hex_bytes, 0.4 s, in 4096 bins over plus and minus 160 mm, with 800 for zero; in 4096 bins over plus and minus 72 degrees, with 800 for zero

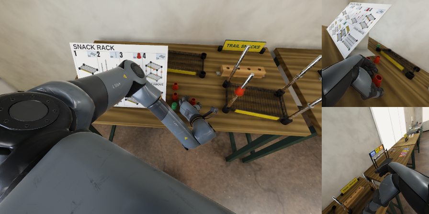R 500 232 135, -26 53 81, 95 0 30, 96, tips 17 -13 122, 29 106 123, 6 107 125, -18 107 121. L 163 618 417, 41 52 74, 87 1 -49, 46, tips 17 -15 124, 26 -78 125, 6 -78 125, -13 -40 67. Base. Camera 643, 0 85 53, 100 0 0

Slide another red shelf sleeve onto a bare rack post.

8008008008008008000008008008008008008008008008008008008008038008348008008009A47FF7B18007FC833800800831801800800800800800800
